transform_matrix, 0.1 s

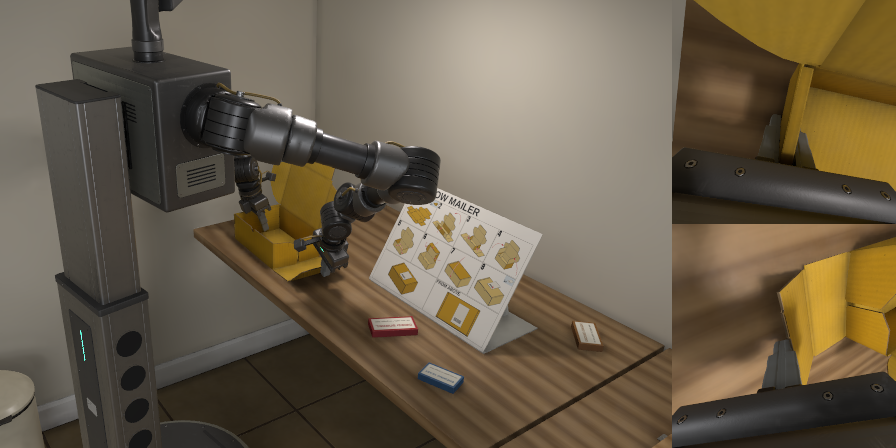R 423 -162 49, 23 39 -89, 17 89 43, 0. L 521 218 24, 32 -3 -95, -20 -98 -4, 11. Base. Camera -687 -1289 887, 65 64 -41, 71 -70 3
right matrix: -0.958 0.171 0.232 0.423 0.252 0.887 0.388 -0.162 -0.140 0.430 -0.892 0.049; gripper: 0.000
left matrix: 0.927 -0.199 0.318 0.521 -0.200 -0.979 -0.027 0.218 0.317 -0.038 -0.948 0.024; gripper: 0.011
base: 0.000 0.000 0.000

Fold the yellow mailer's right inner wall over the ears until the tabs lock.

right matrix: -0.957 0.170 0.236 0.425 0.254 0.883 0.394 -0.161 -0.141 0.437 -0.888 0.049
left matrix: 0.919 -0.189 0.345 0.523 -0.198 -0.980 -0.009 0.219 0.340 -0.060 -0.939 0.017; gripper: 0.009
